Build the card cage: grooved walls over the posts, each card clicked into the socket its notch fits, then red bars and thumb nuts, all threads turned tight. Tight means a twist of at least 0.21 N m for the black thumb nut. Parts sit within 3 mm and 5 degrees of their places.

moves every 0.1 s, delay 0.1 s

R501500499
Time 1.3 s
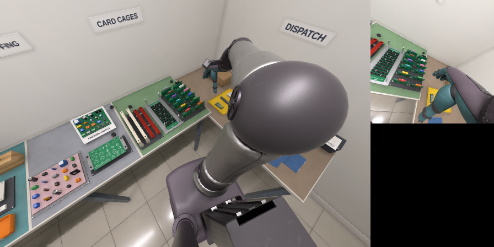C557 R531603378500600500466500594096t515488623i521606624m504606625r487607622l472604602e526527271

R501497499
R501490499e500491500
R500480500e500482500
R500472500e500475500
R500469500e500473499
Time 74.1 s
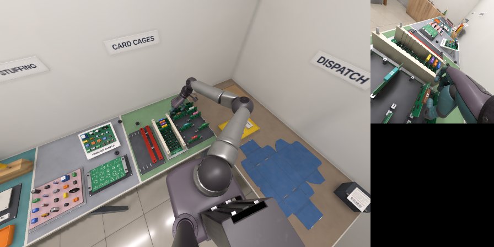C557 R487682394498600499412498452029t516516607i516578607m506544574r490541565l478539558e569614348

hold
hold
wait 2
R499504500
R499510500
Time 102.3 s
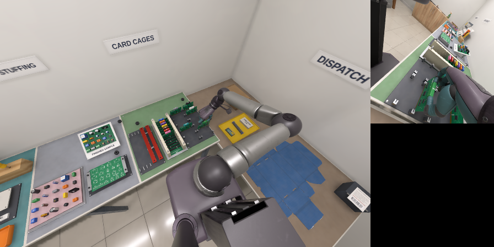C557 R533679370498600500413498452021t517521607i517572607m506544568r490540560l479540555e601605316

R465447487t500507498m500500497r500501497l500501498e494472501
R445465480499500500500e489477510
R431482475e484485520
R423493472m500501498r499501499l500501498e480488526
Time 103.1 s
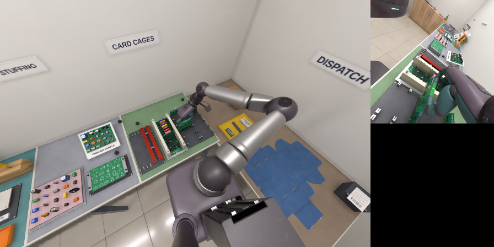C557 R496662357499600499412498452022t517521607i517572607m506545563r490542556l478542551e591592325

R431502474e461492535
R448507480e467497528
R466514486e477502520
R483520493e487508513
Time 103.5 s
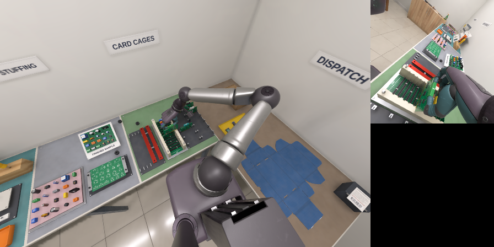C557 R475664350499600499412498452022t517521607i517572607m506545563r490543556l478542551e579589337

R493522497e493511509
R498517499e498509505
R500509499e498505503
Re500502501
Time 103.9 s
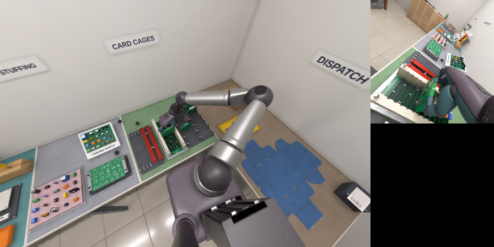C557 R472670349498600499412498452022t517521607i517572607m506545563r490543556l478542551e575591340

hold
hold
R500503500499500498500
R500506501498500495500
R500508501
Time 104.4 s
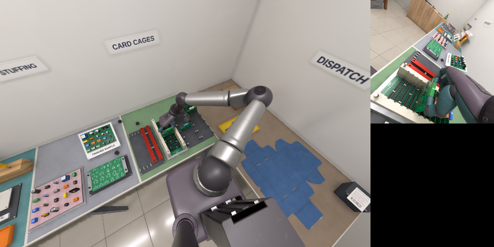C557 R472671349499600499412498452022t517521607i517572607m506545563r490543556l478542550e575592341

R500509500
R500509499
R500509499
R500506499
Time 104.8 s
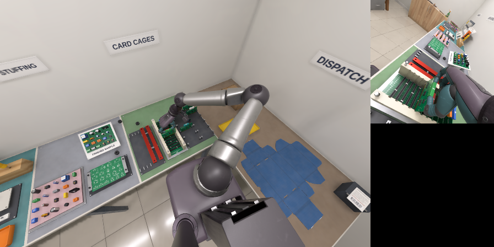C557 R472674349503600497412501452022t517521607i517572607m506545563r490543556l478542550e572592342

R500503499
hold
hold
R500511499
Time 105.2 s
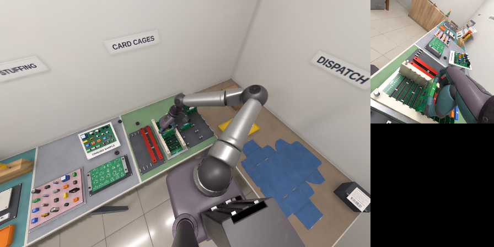C557 R472676349503600497412501452022t517521607i517572607m506545563r490543556l478542550e572593343

R501523499
R501530499
R501531499e496520507
R500526499e496517506
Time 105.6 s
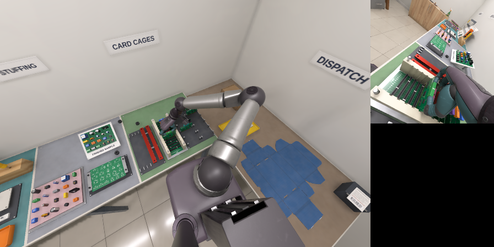C557 R472683349503600497412501452022t517521606i517572607m506545563r490543556l478542550e571595344

R500521499e497517505
R500516499e499511503
R501513499
R500505499
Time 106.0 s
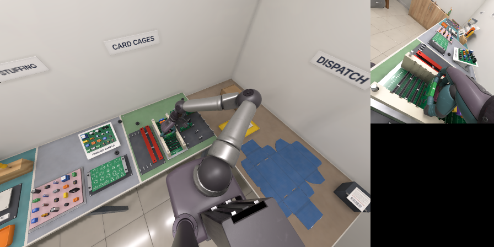C557 R472689349502600497412501452022t517521606i517572606m506545563r490543556l478542550e570600346

R500498498
R500496498
hold
hold
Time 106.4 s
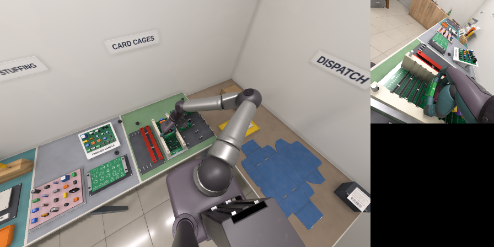C557 R472688349503600497412501452022t517521606i517572607m506545563r490543556l478542550e571600346

hold
R500498499
hold
R500499499t500504499i500496499
R500500499t500500499i500499500
R500501499t500498500i500502500
Rt499496500i499504500
R500499499t499495501i500505500
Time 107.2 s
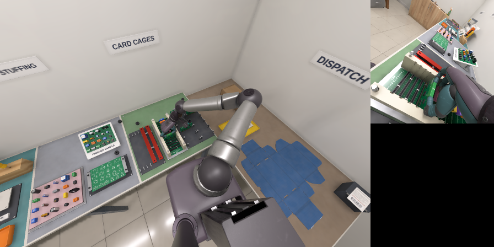C557 R472688349502600497412501452024t516520607i517573607m506545563r490543556l478542550e571600346

R500495499
R501487501t499498500i500503500
R504475504t501500500m500499504r500499502l500499501
R511472515m500499506r500498506l501498505
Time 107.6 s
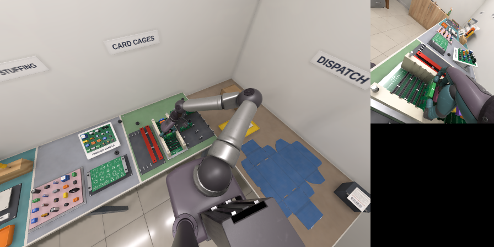C557 R472687349503600497412501452031t515515607i517577607m506545563r490543556l478542550e571599345

R522478531m500500507r500498504l500498504
R531488545500500501500m500500506r500497504l500500504
R537494553m500500505r500498504l500499504e517516492
R539497556501500502500m500500504l501499504
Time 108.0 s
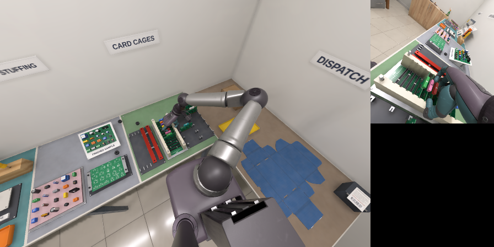C557 R479679360502600497412500452030t516516607i516578607m506544571r490540561l478540555e576598342

R540498557
R540498557r500500502l501500502
R540498556501500501500
R539498556r500501501
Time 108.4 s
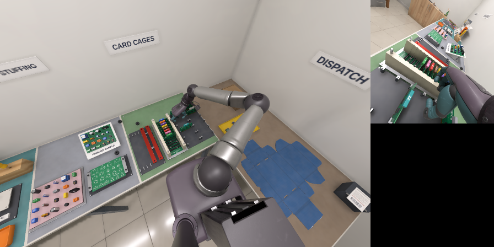C557 R490679376500600498412499452030t516516607i516578607m506544574r490539565l479539559e578602341

R540498557r500501501e491514508
R539500556501500501500e487516511
R538502555e482518514
R532508546
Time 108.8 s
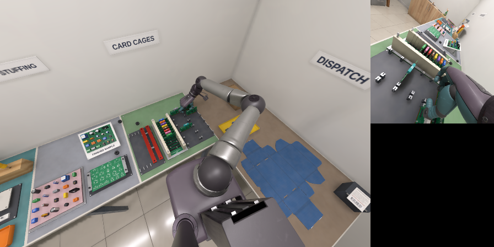C557 R503678395499600498412498452030t516516607i516578607m506544574r490540566l479539560e576607343

R523517532
R513520517
hold
hold
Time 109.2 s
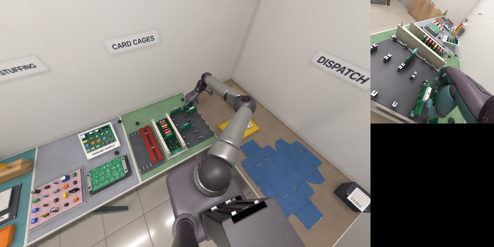C557 R512683408498600499412498452030t516516607i516578607m506544574r490540566l479539560e570612347

R500502500
hold
hold
R499505499
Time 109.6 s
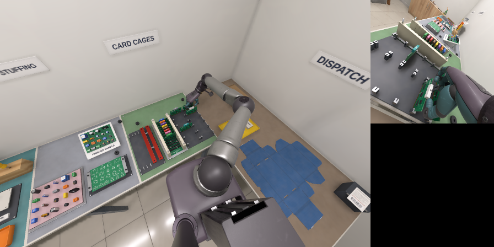C557 R513685409499600499412498452030t516516607i516578607m506544574r490540566l479539560e570613347

R499510499
R499513499
R499513500t500503499i500495500
Rt500504499
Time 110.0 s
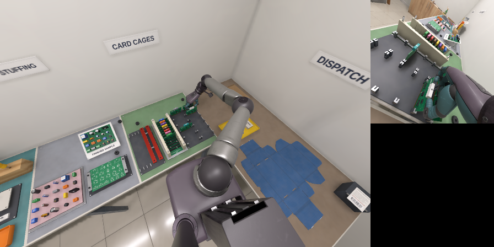C557 R512687409499600499412498452030t516516607i516578607m506544574r490540566l479539560e569614348

R499504499t500506499i500495500
Rt500505500i500496501
Ri500501500
Rt500499500i500499500
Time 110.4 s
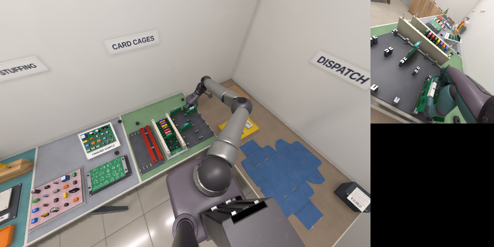C557 R512689409499600499412498452023t516520606i517573608m506544574r490540566l479539560e569616348

Rt500502499i501496498m500500498r500500498l500500498
Rt500504499i501492498m500500497r500500497l500500497
R500498499t500505499m500500497l501500497
R500486499t501507499i501493498m500500497r500500497l501501497
R500471499i501493498m500500497r500500497
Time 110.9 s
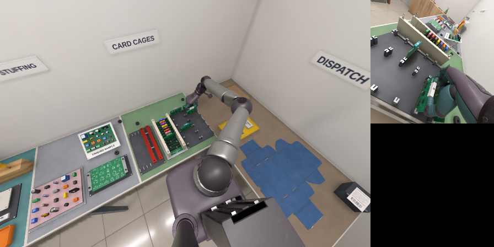C557 R512689409499600499412499452022t516521606i517571607m506544571r490540563l479539557e569615348

R500452499t501508498m500500497r500500497l500500498e505478496
R499440496m500500497r500500497l500500498
R492438486
R483444471t500507498i501492498m500500497r500501497l500501498
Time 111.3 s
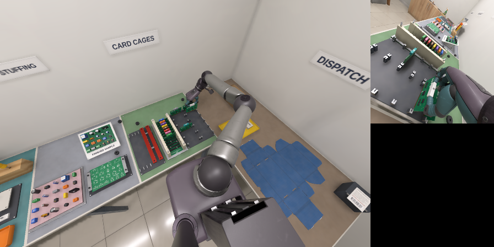C557 R512677409499600499412498452022t517521607i517571607m506544568r490540560l479540554e570609347

R473462454
R465480440m500500497l500501498e523478479
R461493431m500501498r499501499
R459498428
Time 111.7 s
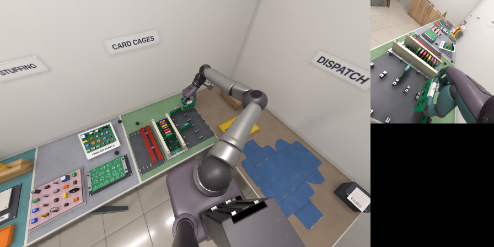C557 R505663397499600500412499452022t517521607i517571608m506544565r491541557l479541552e576598341

R458499427
R458500427m500500499r500501499l500501499e509485488
R458500426e504486492
R459500428
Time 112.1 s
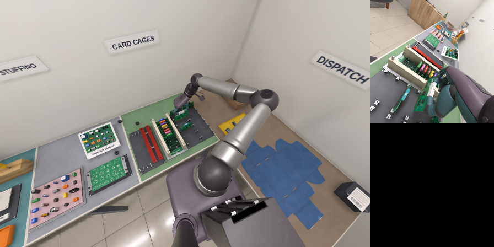C557 R490662371499600499412499452022t517521607i517571608m506545563r490542556l478542551e581591336

R461500432
R466502440
R475508455
R485515471
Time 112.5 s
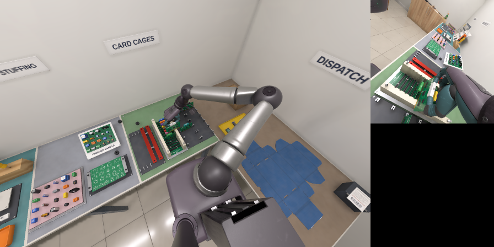C557 R478663352499600500412499452022t517521607i517571608m506545562r490542556l478542551e579587336

R492520485
R497521493
R499516497
hold
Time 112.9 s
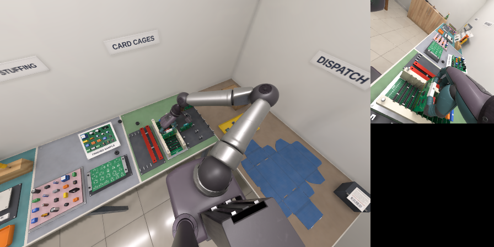C557 R474668345499600499412499452022t517521607i517571608m506545562r490542556l478542551e577587338

hold
hold
hold
R501502500502500501500
R501505500503500501500
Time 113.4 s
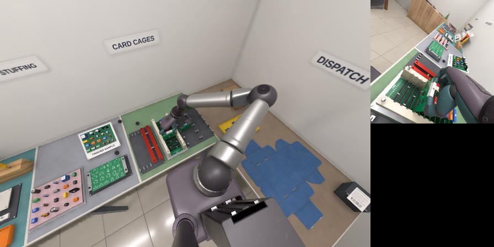C557 R474671345499600499412498452022t517521607i517571608m506545562r490542556l478542551e576588338

R501507499
R500509499
R500509499
R500509499
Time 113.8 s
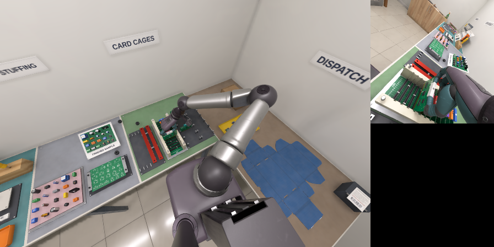C557 R474673345498600502412499452022t517521607i517571608m506545562r490542556l478542551e577589338

R500506499
hold
hold
hold
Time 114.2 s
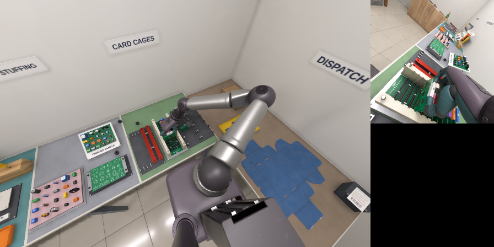C557 R474675345498600502412499452022t517521607i517571608m506545562r490542556l478542551e576590339

R501511499
R501523499e496515507
R500531499e496519509
R500531499e495519509
R500526499e496515507
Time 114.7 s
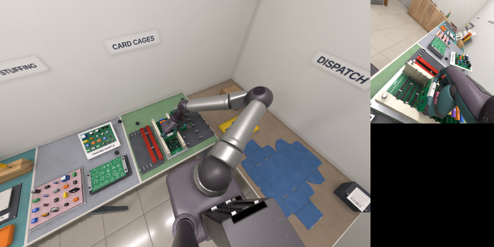C557 R475683345498600501412499452022t517521607i517571608m506545562r490542556l478542551e575595341

R501521498501499499500e496512506
R500516499e497510505
R500513498e497508504
R500505499500500500500e500503501
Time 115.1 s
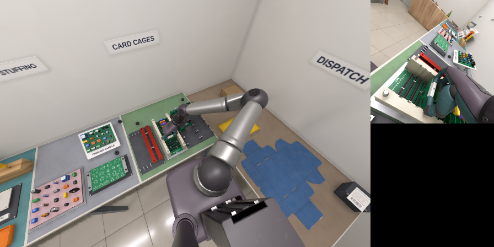C557 R474688345498600502413500451022t516521606i517571607m506545562r490542556l478542551e574597343

R500499498
R500497498
hold
hold
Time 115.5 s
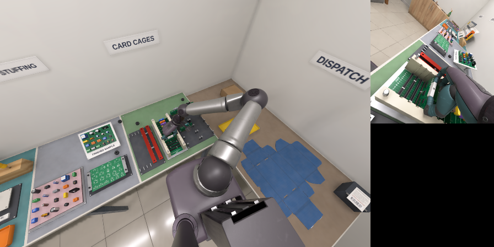C557 R474688345498600502413500451022t516521606i517571607m506545562r490542556l478542551e574597343

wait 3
R500498499
hold
hold
R500499499t500504499i500496499
R500500499t500500499i500499500
Rt500498500i500502500
Rt499496500i500504500
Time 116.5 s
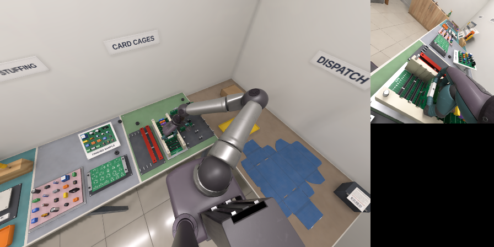C557 R475688345498600502413499451023t516520607i517572608m506545562r490542556l478542551e575597342

R501497499t499494501i499506500m500499503r500499502l500499501
R501492499i499505500m500499507r500497503l501497503
R503481501t500499500m500498507r500499506l500499504
R507473506m500500506r500499504l500499503
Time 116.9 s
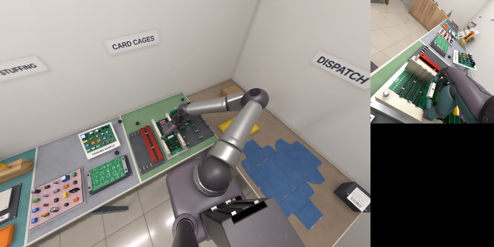C557 R475686345498600502413499451031t516514608i516578608m506543568r490540559l478540553e575596342

R520474518m500500505r500500503l501499506
R534481530499500500500r500500502
R545490540498501500500m500500503r500500502
R549495544r500500502e524517483
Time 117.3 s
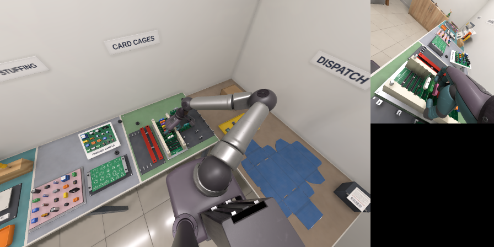C557 R482679351498600502413499451030t516516607i516578608m506543573r490540563l479539559e579594338

R549499545r500500502
R547504542499500500500r500500502
R536513532
R523520520
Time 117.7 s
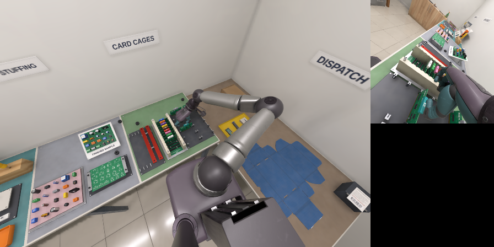C557 R498680367498600500412498452030t516516607i516578608m506543574r490540566l479539559e587600332

R511518509499500499500
hold
hold
hold
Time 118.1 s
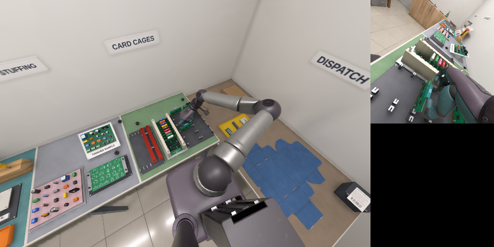C557 R501684370498600499412498452030t516516607i516578608m506543574r490540566l479539559e587603333

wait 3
R499504499
R499510499
R499514500
R500514500t501503499i501496500
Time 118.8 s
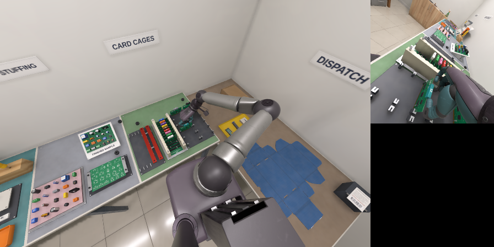C557 R501686370499600499412498452030t516516607i516578608m506543574r490540566l479539559e587603333

Rt501504499
Rt501505500i501495500
R499501499t500505500i500495500
hold
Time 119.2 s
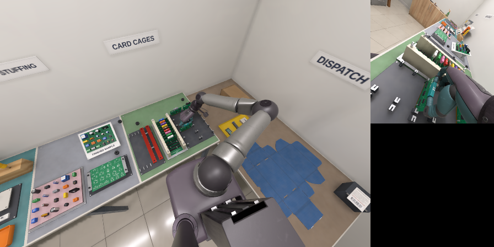C557 R501689370499600499412498452024t517520607i517574608m506543574r490540566l479539559e587605334

Rt499500500i500499500
Rt500501499i501497498m500500499
Rt500504499i501495498m500500497r500500498l500500498
R500498499t501506498i501493497r500500497
R500485499m500500497r500500497l501500497
